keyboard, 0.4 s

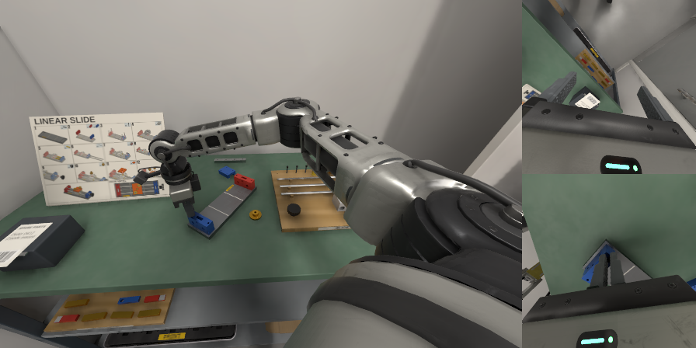R -207 386 350, 0 100 0, -40 0 92, 7. L -451 148 13, 0 100 0, -73 0 -68, 110. Base. Head -43 36. Camera 449, 0 59 81, 100 0 0

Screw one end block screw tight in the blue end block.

R> e50 x7
